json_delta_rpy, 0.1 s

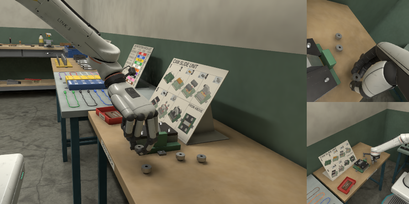R 518 49 52, -1 0 -100, 55 -84 0, 17, tips 21 48 177, 34 86 178, 9 87 177, -15 60 80, -31 60 72. Base. Camera 316 -655 389, 32 91 -26, 95 -32 4

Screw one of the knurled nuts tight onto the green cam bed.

{"arm": {"position": {"x": 2.8, "y": 13.2, "z": 10.4}, "rotation": {"roll": -0.1, "pitch": 0.0, "yaw": -0.4}, "grip": 0.01}}
